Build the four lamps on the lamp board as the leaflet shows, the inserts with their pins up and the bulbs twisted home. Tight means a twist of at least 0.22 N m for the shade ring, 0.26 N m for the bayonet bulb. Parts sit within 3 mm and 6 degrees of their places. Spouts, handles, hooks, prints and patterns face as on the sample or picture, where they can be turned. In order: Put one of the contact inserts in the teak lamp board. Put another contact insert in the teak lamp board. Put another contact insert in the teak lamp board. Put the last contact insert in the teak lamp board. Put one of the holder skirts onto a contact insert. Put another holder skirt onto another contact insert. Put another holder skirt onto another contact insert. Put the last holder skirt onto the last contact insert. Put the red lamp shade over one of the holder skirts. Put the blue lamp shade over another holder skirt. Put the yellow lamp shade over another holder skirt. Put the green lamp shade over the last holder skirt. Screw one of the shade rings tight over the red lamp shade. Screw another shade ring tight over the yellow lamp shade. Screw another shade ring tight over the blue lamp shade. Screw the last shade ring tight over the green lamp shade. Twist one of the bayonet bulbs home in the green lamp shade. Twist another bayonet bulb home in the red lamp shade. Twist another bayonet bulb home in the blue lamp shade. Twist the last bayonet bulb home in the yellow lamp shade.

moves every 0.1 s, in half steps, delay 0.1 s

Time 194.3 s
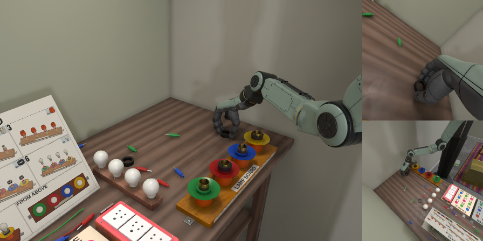C529 R544646492500600500437500578035t520529649i531582649m508583649r487549578e589579390

Rt500508499i499496500m500495499r500500496
R500484498500498500500t500508498i499495499r500500497
R500458496500490500500t501510498i499494499m500494498r500500497
R502440482500484500500t501511498m500493498r500501497
R503434456500480500500t501512498i500494499r500501497
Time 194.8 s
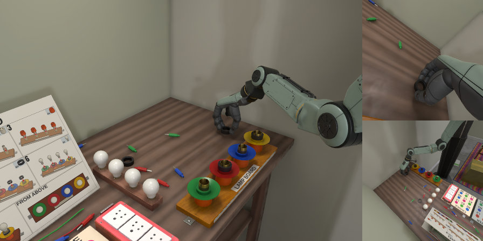C529 R544638491500600500432500573034t520529648i530581650m508582649r487549572e590579388

R505442432500478500500t501514497i499493498r500501497
R507456416498478500500t501515497m499492498r500501497
R508466408498478500500
R508470406498476500500r499501498
R508472408498476500500
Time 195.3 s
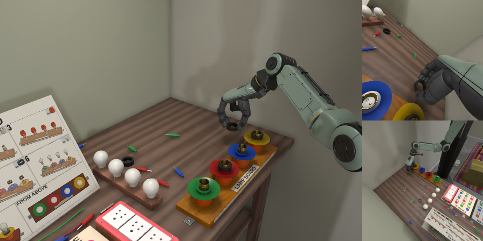C529 R546626468500600501418499557033t519529649i530581649m507581650r486551568e594586373

R508472408496476500500
R508476410496478500500
R507480414498480500500
R506494430498482500500
R505512456498486500500
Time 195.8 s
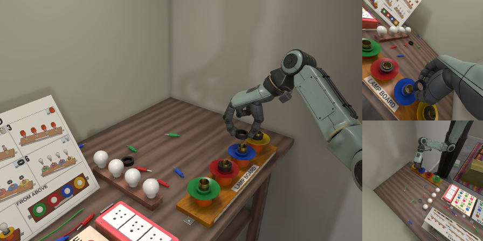C529 R549620445500600501408500540033t519529649i530581649m507581650r486551567e598589358

R502518478496490500500
R501512492
R500504500
hold
hold
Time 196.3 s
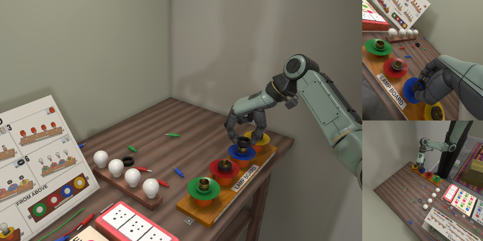C529 R549622442500600500407500536033t519529649i530581649m507581650r486551567e598589356

hold
R498502500
R498506500
R500510500
R500510500
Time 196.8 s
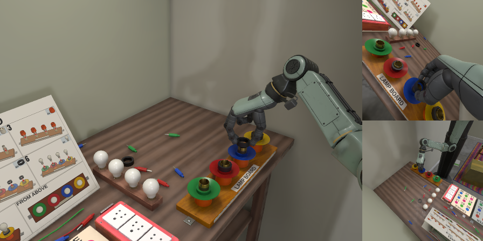C529 R549624442500600500407500536033t519529649i530581649m507581650r486551567e598589356

R500510498
R500510498
R500510500
R500510500
R500510500
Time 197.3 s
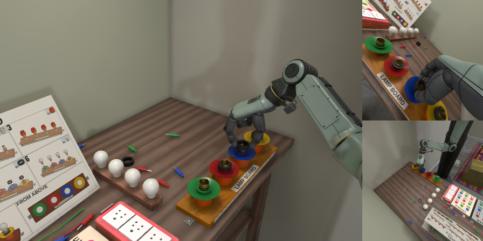C529 R549626442500600500407500536033t519529649i530581649m507581650r486551567e599589355

R500510500
R500510498
R500510498
R500508500
hold
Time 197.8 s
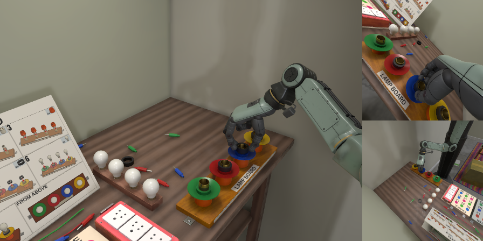C529 R549629442500600500407500536033t519529649i530581649m507581650r486551567e599589355

hold
R500504498500528500500
R500504498500554500500
R500502498500562500500
R500502498500562500500
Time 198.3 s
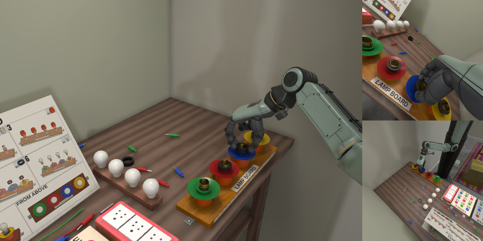C529 R549629442500600500423500564033t519529648i530581649m507581650r486551567e600590347

R500504498502560500500
R500504498502558500500
R500502498500556500500
R500502498500538500500
R500502498500516500500
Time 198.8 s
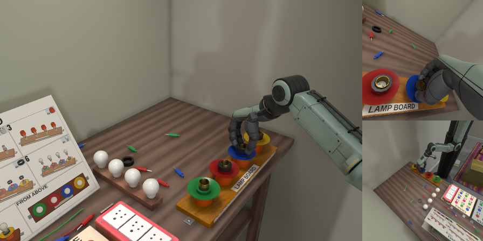C529 R549629442499600500463499593033t519529648i530581649m507582650r486551567e603590341

hold
hold
R497504506t501509498i500495499m500495498
R493504513t500502500i500499500m500499500
R484506514t500501500i500501500m500501500
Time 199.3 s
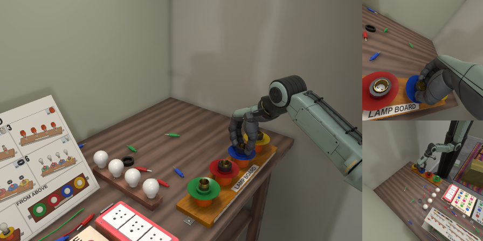C529 R548629443500600500464500593035t518526649i531579649m507580649r486551567e602590342

R472506517500498500500t500502500i500503501m500503501
R455504521500484500500t501504499i500503500
R447504528502470500500t502507499i500502500m500502500
R459504544502464500500t500509499i500504500m500504500
R484500555502462500500t498505499i500508500m500508500r500498505
